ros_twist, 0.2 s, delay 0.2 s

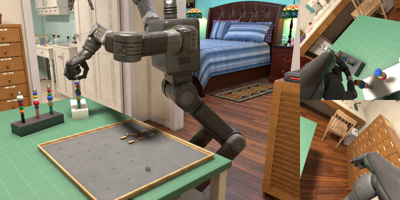R 417 -371 478, 0 0 -100, 100 0 0, 96, tips 15 -12 123, 21 106 124, 4 106 125, -13 107 122, -28 104 102. L 476 112 163, 0 0 -100, -99 -15 0, 2, tips 18 -34 106, 18 -58 108, 7 -45 63, -10 -43 56, -22 -42 50. Base. Camera 479 1350 423, -24 -93 -28, -97 26 -1

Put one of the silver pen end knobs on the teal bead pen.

right_twist: {linear: {x: 0.000, y: 0.000, z: 0.000}, angular: {x: 0.00, y: 0.00, z: 0.00}}
right_gripper: {position: 0.096}
right_thumb: {thumb_x: 0.000, thumb_y: 0.000, thumb_z: 0.000}
right_index: {index_x: 0.000, index_y: 0.000, index_z: 0.000}
right_middle: {middle_x: 0.000, middle_y: 0.000, middle_z: 0.000}
right_ring: {ring_x: 0.000, ring_y: 0.000, ring_z: 0.000}
right_little: {little_x: 0.000, little_y: 0.000, little_z: 0.000}
left_twist: {linear: {x: -0.002, y: -0.007, z: -0.019}, angular: {x: 0.00, y: 0.00, z: 0.00}}
left_gripper: {position: 0.000}
left_thumb: {thumb_x: 0.000, thumb_y: 0.000, thumb_z: 0.000}
left_index: {index_x: 0.000, index_y: 0.002, index_z: -0.006}
left_middle: {middle_x: 0.000, middle_y: 0.000, middle_z: 0.000}
left_ring: {ring_x: 0.000, ring_y: 0.000, ring_z: 0.000}
left_little: {little_x: 0.000, little_y: 0.000, little_z: 0.000}
cmd_vel: {linear: {x: 0.000, y: 0.000}, angular: {z: 0.00}}
